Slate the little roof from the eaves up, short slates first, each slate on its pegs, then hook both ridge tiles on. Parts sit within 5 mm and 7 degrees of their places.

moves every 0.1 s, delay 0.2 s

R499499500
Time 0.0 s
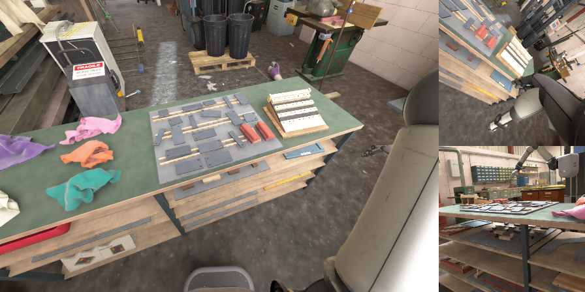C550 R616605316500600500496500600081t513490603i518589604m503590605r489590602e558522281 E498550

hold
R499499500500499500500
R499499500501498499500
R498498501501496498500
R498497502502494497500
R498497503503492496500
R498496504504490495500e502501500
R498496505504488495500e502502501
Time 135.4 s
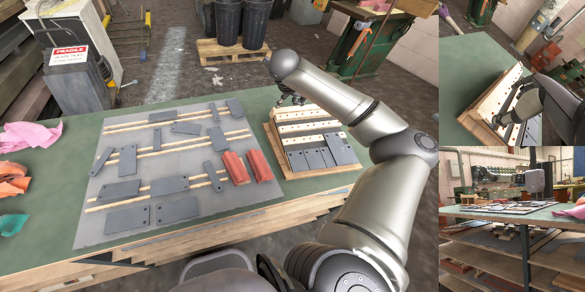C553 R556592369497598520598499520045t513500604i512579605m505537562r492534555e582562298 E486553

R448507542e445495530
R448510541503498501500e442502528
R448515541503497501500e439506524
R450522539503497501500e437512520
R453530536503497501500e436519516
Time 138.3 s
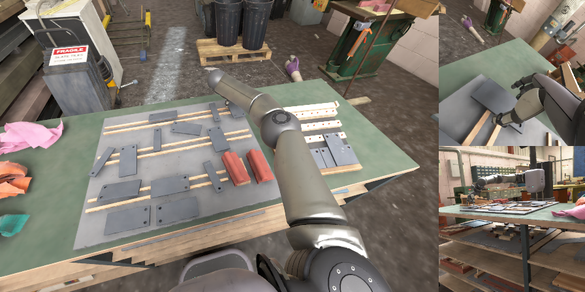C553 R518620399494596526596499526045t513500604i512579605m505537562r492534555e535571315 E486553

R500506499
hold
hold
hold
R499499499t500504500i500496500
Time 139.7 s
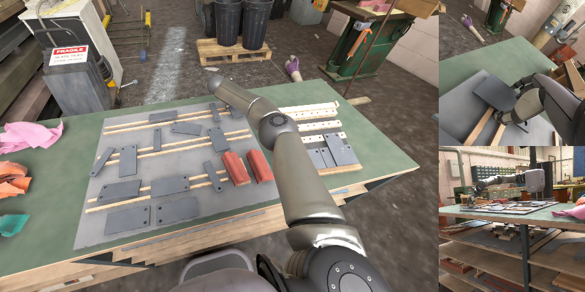C553 R518624399494597525596499526037t513506604i513573605m505537562r492534555e534573315 E486553

Rt501522497i502478497m500500497
Rr500500498
Rm500500497r500500498
R499496499m500500497r500500498
R500491498
R500483498m500500498r500500498
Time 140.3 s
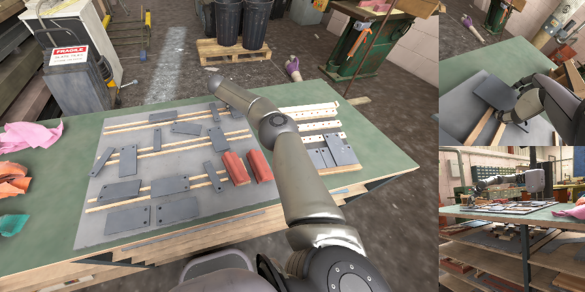C553 R518624399494597525596499526035t512507604i513572605m505537557r492534551e534573315 E486553

R501474498
R503463497500497500500t502521497m500501498r500501498e514485499
R506454495500492500500
R512450492500482500500
R517452488500473500500
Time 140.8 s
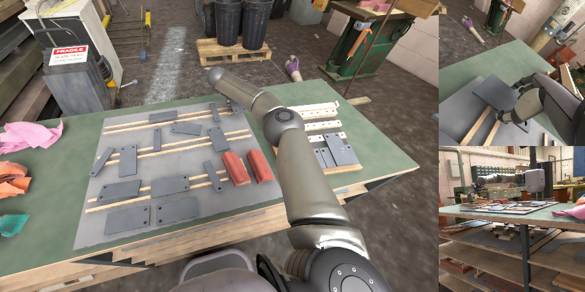C553 R519615399493597525596499528035t512507604i513572605m505538554r492534548e537569315 E486553

R521459484500465500500r500501499
R524466482500461500500e570489478
R526472479500459500500
R528476476500459500500
R531479473500459500500
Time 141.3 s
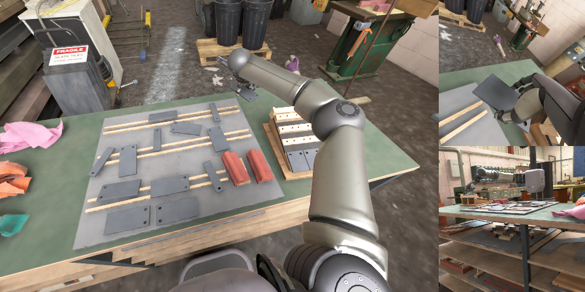C553 R526598394483597520576499565035t513507604i513572605m505538553r492536547e560560310 E486553

R533482470500459500500
R536486468500459500500
R537488466500459500500
R538490464501460500500
R538492462501460500500
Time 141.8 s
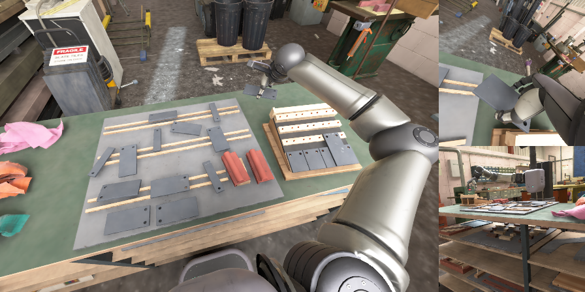C553 R540591382475597507526500596035t513507604i513572605m505538553r492536547e584561296 E486553

R539495461500460500500
R539496460500460500500
R539497460500460500500
R538499459500460500500
R537501459500460499500
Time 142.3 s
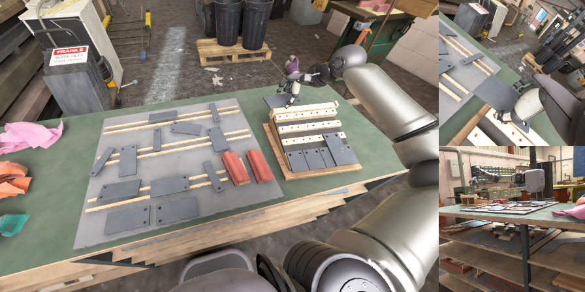C553 R556588366475597493470499595035t513507604i513572605m505538553r492536547e597566280 E486553

R536503459500459499500
R535505460499459499500
R533507462499459500500
R530510464499459500500
R528513466499458499500
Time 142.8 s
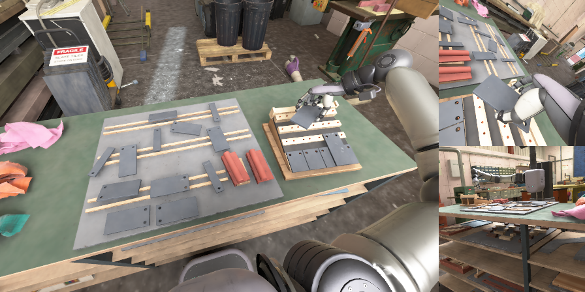C553 R572590349483597481423499564035t513507604i513572605m505538553r492536547e601568274 E486553

R525516469499458499500
R522520472498458499500
R518526478498463499500
R514532484499469499500
R509531492499480499500
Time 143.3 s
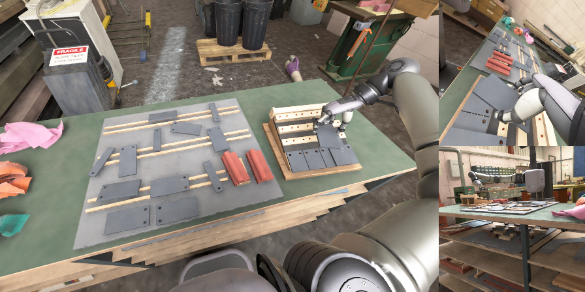C553 R583596336496597475400499510035t513507604i513572605m505538553r492536547e600568275 E486553

R505527497499489499500e498506506
R501517500500495499500e499505504
Re500505502
hold
R499499499500500500500
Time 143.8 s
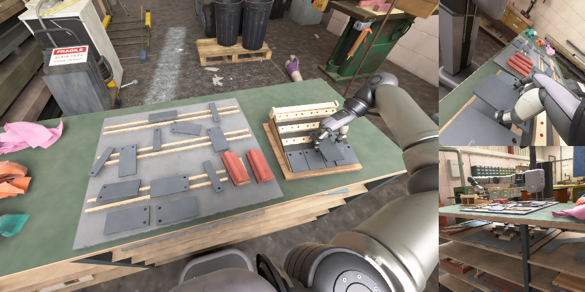C553 R587607333503596474401500486035t513507604i513572605m505538553r492536547e599570278 E486553

hold
hold
R500504500
R500509501
R500511501
R499510501
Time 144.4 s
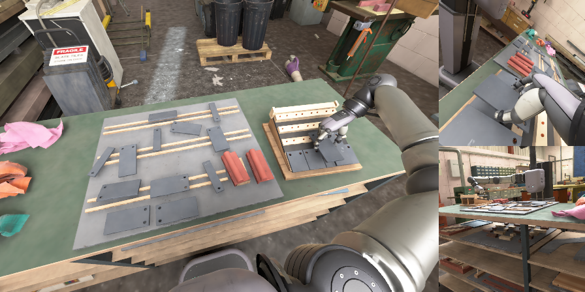C553 R587608333503597474401500486035t513507604i513572605m505538553r492536547e599570278 E486553

R499507501
R499504501
hold
R499500500
hold
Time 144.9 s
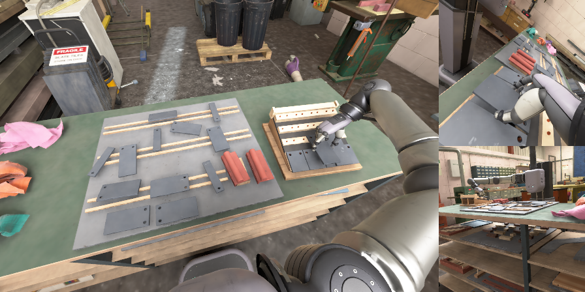C553 R587612334503596474401500486035t513507604i513572605m505538553r492536547e599571279 E486553

hold
hold
hold
R499499500
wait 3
Rt501511499i501489499
Rt499500500i500499500
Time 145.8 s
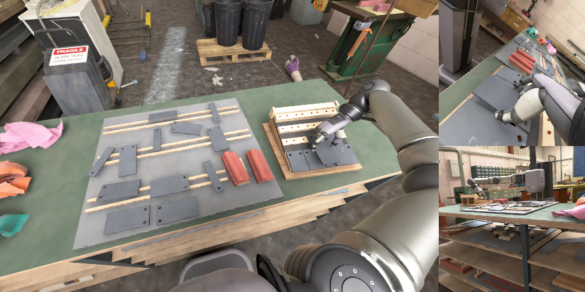C553 R587612334503596474401500486036t513507604i513572605m505538553r492536547e598571279 E486553

Rt500499500i500502500
Rt500498500i500503500
Rt500497500i500504500
Rt500494500i500506500m500499502r500499502
Rt500495500i500504500m500499505r500499504
Rm500498506r500498505
Rt500499500m500499506r500499505
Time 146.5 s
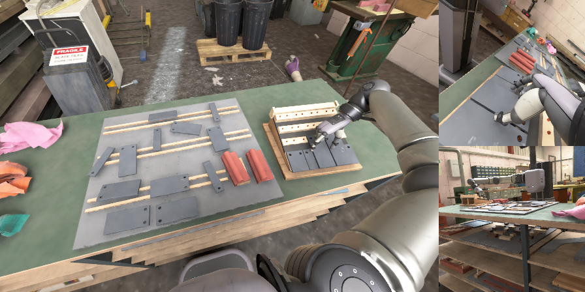C553 R587612334503597474401500486042t513503604i513577605m505538553r492536547e598571279 E486553

Rm500500505r500499504
Rr500500503
R499499499
R499497499r500500501
R499495498
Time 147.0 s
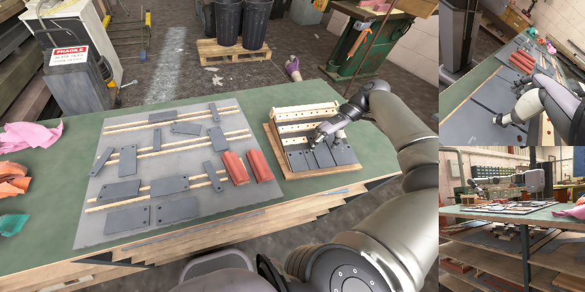C553 R587612334503597474401500486046t513500604i513579605m505536562r492534554e598571279 E486553

R496491496501499500500
R490486493501497500500
R482484489501493501500
R472484485502487501500
R461487481502482501500
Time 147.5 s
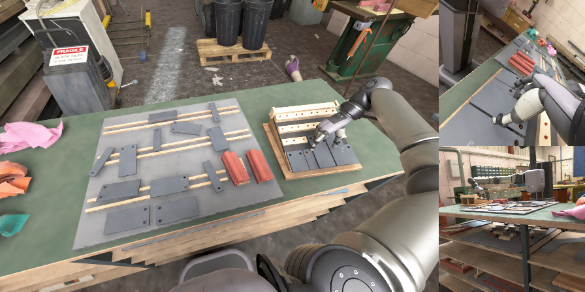C553 R586609333504597475401500484046t513500604i513579605m505537562r492534555e599571278 E486553

R452491478503477501500
R444494476504474501500
R438497474504473502500
R434499472503474502500
R431501472503475503500
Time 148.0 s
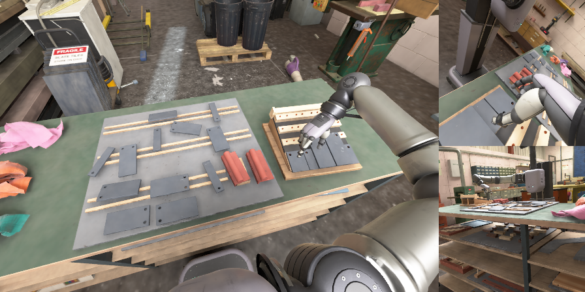C553 R568605325509598481410500456046t513500604i513579605m505537562r492534555e600570275 E486553

R430502472503476503500
R429503472502476503500
R429504472502477503500e480499532
R429505472502477503500
R429505472502478504500
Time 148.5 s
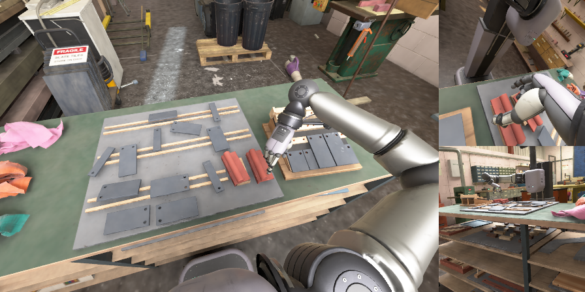C553 R540606314512599489431500427046t513500604i513579605m505537562r492534555e597569281 E486553

R430505473502478504500
R430506473501478504500
R430507473501477504500
R431508472501476504500e438501541
R432508473501475504500e431503537
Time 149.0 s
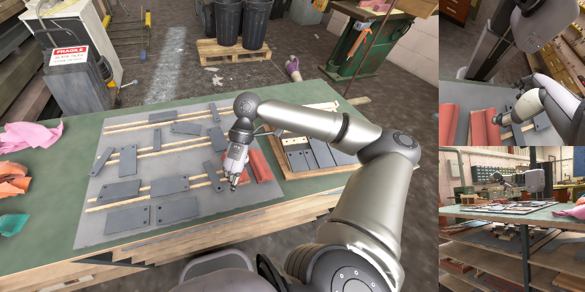C553 R511608303510599496459500409046t513500604i513579605m505537562r492534555e583567298 E486553

R433509473501473505500e429504531
R435510475501472505500e425504524
R441511477501471505500e427506517
R449511480500473505500
R461511484500477504500
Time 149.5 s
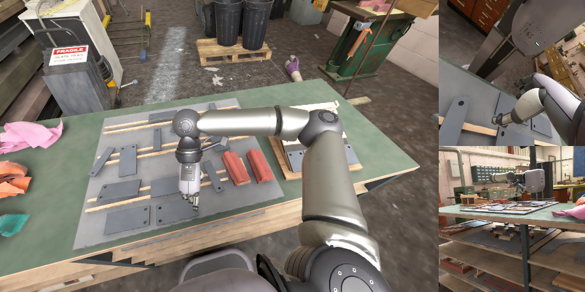C553 R483612293505600500496500400046t513500604i513579605m505537562r492534555e555567313 E486553

R473513488500483503500
R484511493500490502500
R492507496
hold
hold
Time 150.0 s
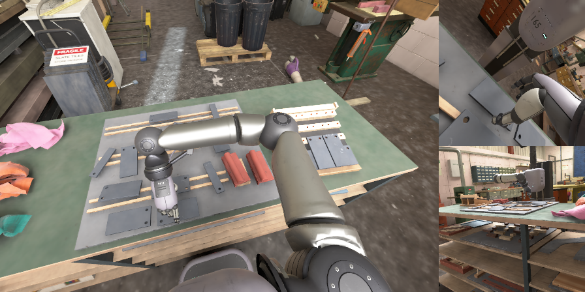C553 R469619287501600500523500403046t513500604i513579605m505537562r492534555e534572316 E486553

hold
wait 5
R501508500
R502516500501500500500
R502520500
R501516499
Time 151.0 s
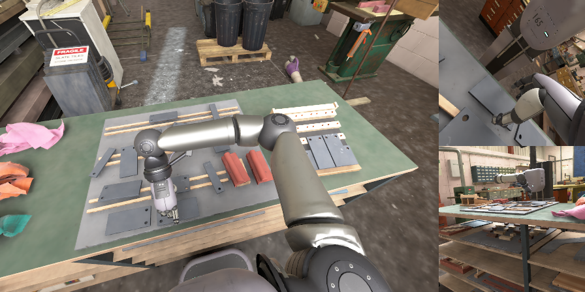C553 R469620287500600500523500403046t513500604i513579605m505537562r492534555e533573316 E486553

R501511499
R500507499
hold
hold
hold
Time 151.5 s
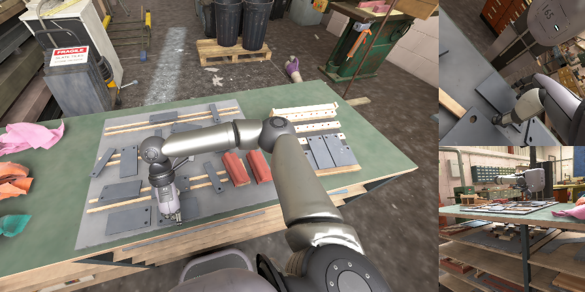C553 R470626287500600501523501403046t513500604i513579605m505537562r492534555e534575315 E486553

Rt500505500i500495500
hold
Rt500506500i500495500
Rt500506500i500501500
Rt500506500
hold
Rt500505500
R500501499t500506500
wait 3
Rt500505500
hold
Ri500495501
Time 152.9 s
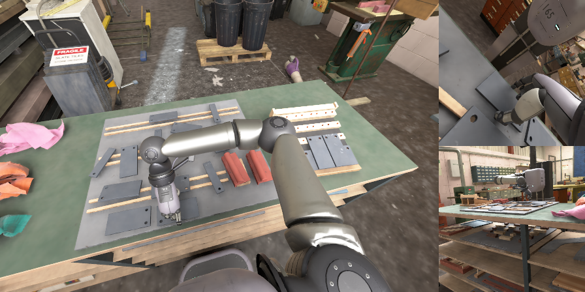C553 R470626287500600501523501403038t512506604i513577605m505537562r492534555e534575315 E486553

Rt501509500i501490500m500500498r500500498
Rt501513500i501486500m500500497
Rr500500497
Rt501514499i501488500m500500497
Rm500500497r500500498
Rr500500498
Ri500488500m500500497r500500498
hold
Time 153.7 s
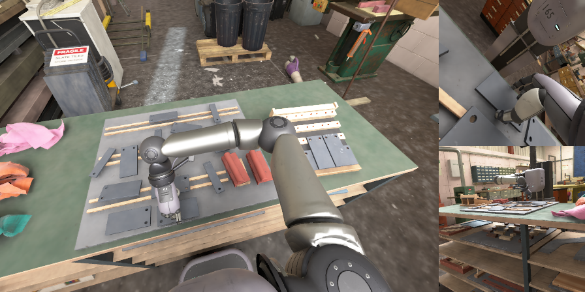C553 R470626287500600501523501403035t513508604i513574605m505537557r492534551e534575316 E486553

Rm500500498r500500498
hold
Rm500501498r500501498
R500500499
R500498499
R500495499
R500491499r500501499
R499487499
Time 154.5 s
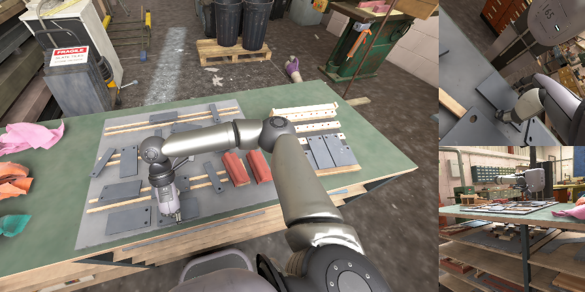C553 R470626287500600501523501403035t512508604i512574606m505538553r492535548e534575315 E486553

R499487499
R499490499t501512499i501488499r499501499
hold
R500497499
R500498500
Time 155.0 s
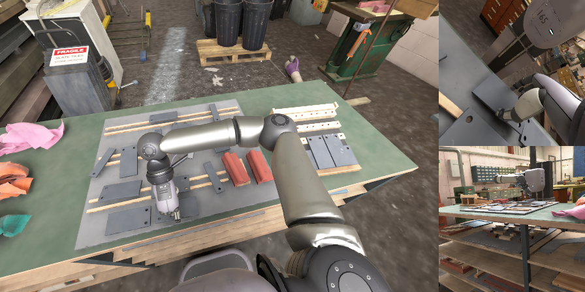C553 R470622287500600501523501403030t513511604i513571606m505538553r491536547e534572315 E486553

hold
hold
R501493500500501500500
R502487502500503500500e505498501
R504482506501507500500
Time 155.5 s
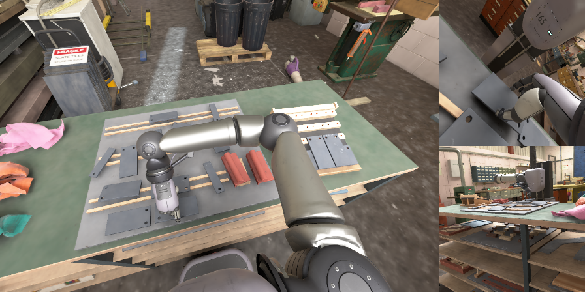C553 R470622287500600501523501403030t513511605i513570606m505538553r491536546e534572315 E486553

R507481510501512499500
R511481516501517499500
R515482520501520498500
R518484525501521498500
R521486529501522498500
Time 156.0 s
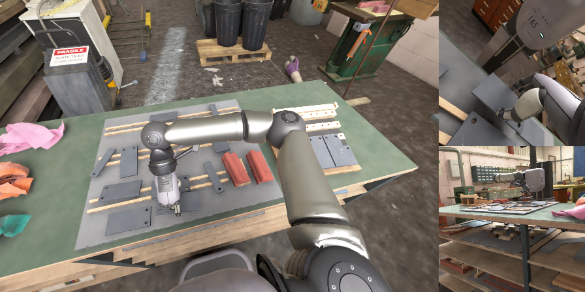C553 R472616291501600502512501401030t513511605i513570606m505538553r491536546e539570316 E486553

R523488533502522498500
R525490536502522498500e533496493
R526491538501521498500e532499492
R527492539501521498500e528500492
R528492541501521498500
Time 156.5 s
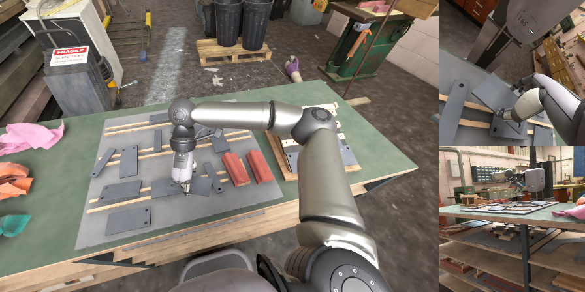C553 R481610303504600503480503402030t513511605i513570606m505538553r491536546e553566314 E486553

R529493542501520497500
R530494542501520497500
R530495543500520497500
R529496543501520498500
R529497543500520498500
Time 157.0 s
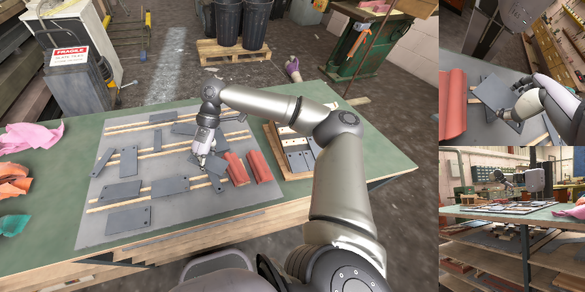C553 R493607320508600502452505412030t513511605i513570606m505538553r491536546e564566310 E486553

R529498542500520498500
R529498541500521498500e507503497
R528500540500521497500
R527502538500521497500
R525504536500521497500
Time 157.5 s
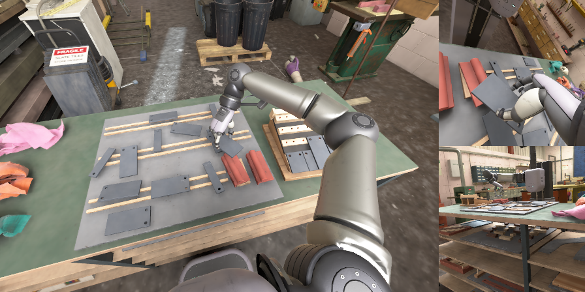C553 R506607339511599498429506430030t513511605i513570606m505538553r491536546e569565308 E486553

R523506534500522498500
R521508531500522498500
R518512527500522498500t502513498
R515516522500520498500
R512521518500517498500
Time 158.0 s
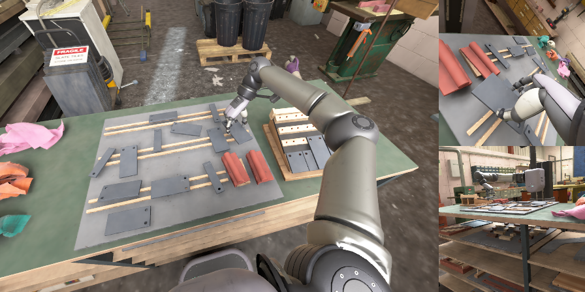C553 R516609354513599494411509455030t513511605i513570606m505538553r491536546e569566307 E486553

R508521512500511498500
R504519506500506499500
R501512502
hold
R500501499
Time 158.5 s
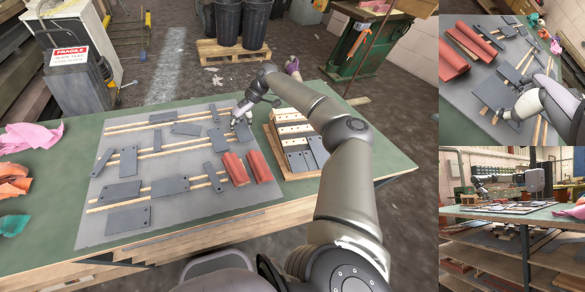C553 R521617361513599490404511475030t513511605i513570606m505538553r491536546e569569308 E486553

hold
hold
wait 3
R498497498
hold
hold
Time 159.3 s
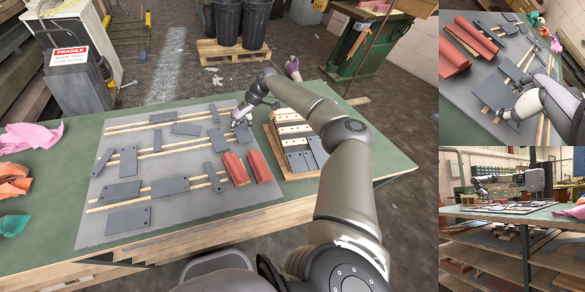C553 R522619362513599490403511476030t513511605i513570606m505538553r491536546e569569308 E486553

hold
hold
R500503499
R500507499
R500509499
R499507499
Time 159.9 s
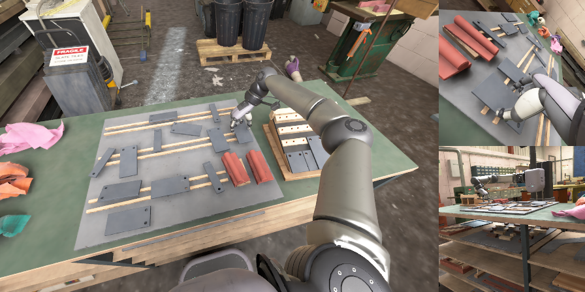C553 R521620361513599490403511476030t513511605i513570606m505538553r491536546e569569308 E486553

hold
R499501499
hold
hold
hold
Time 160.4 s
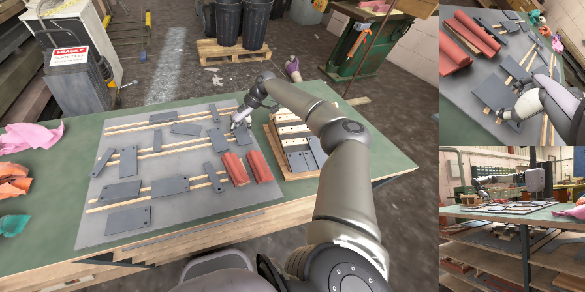C553 R522622361513599490403511476030t513511605i513570606m505538553r491536546e569571308 E486553

Rt500510499i500492500
Rt500503500i500497500
Rt500499500i500501500
Rt500497500i500502500
Rt500496500i500504500
Rt500490500i500508500m500499502r500499502
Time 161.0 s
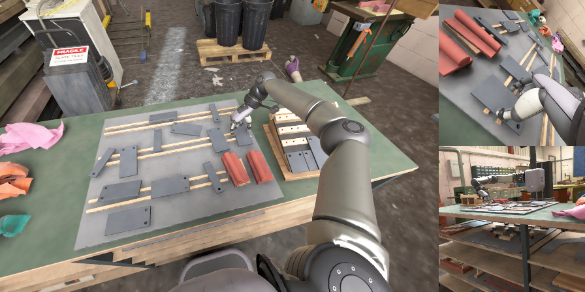C553 R521622361513599490403511476030t513511605i513571606m505538553r491536546e569571308 E486553

R499500499t500490500m500500505r500499504
Ri500504500m500500505r500500505
Rm500500505r501499505
Rt500499500m500500504r501499504
Rm500499504r500499503
